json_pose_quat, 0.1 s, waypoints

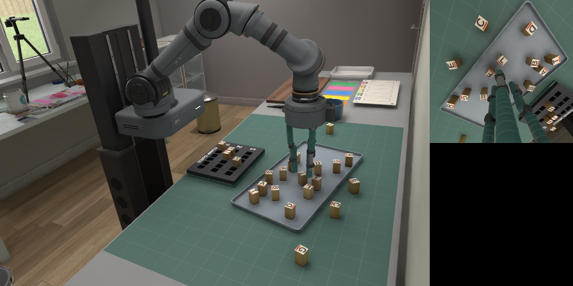R 588 -48 67, 0 -1 -100, -30 -95 1, 37. Base. Camera 791 -808 546, -48 76 -44, 87 48 -11
{"arm": {"position": [0.588, -0.048, 0.067], "rotation": [0.003, 0.988, -0.153, 0.001], "gripper": 0.037}, "base": [0.000, 0.000, 0.000]}

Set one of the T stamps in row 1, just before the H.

{"arm": {"position": [0.587, -0.048, 0.067], "rotation": [0.003, 0.988, -0.154, 0.003]}}
